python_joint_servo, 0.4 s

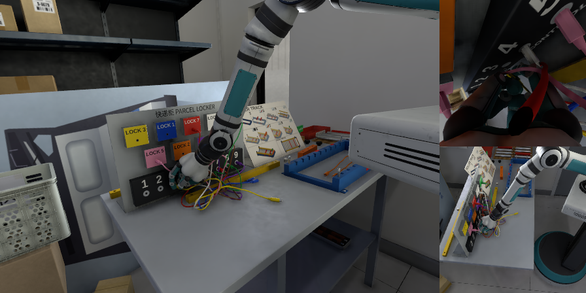R joints -38 60 91 -35 -18 -120, 608 481 56, 43 55 -71, -83 -8 -56, 25, tips 0 16 122, 11 -5 146, -15 -21 75, 12 -15 97, -11 3 145. Torso joints 765. Base. Camera -131 504 386, 94 -23 -27, -25 -96 -7
arm.servo_j([-0.659, 1.053, 1.585, -0.609, -0.314, -2.089])
arm.gripper.move(0.025)
arm.move_thumb(0.000, 0.016, 0.122)
arm.move_index(0.011, -0.005, 0.146)
arm.move_middle(-0.015, -0.021, 0.075)
arm.move_ring(0.012, -0.015, 0.097)
arm.move_little(-0.011, 0.003, 0.145)
torso.move(0.765)
base.move(0.000, 0.000, 0.000)

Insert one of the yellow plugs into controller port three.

arm.servo_j([-0.663, 1.047, 1.605, -0.585, -0.327, -2.109])
arm.gripper.move(0.032)
arm.move_thumb(0.000, 0.028, 0.101)
arm.move_index(-0.004, 0.001, 0.137)
arm.move_middle(-0.013, -0.018, 0.090)
arm.move_ring(0.012, -0.017, 0.093)
arm.move_little(0.005, -0.001, 0.136)
base.move(0.000, 0.000, 0.001)
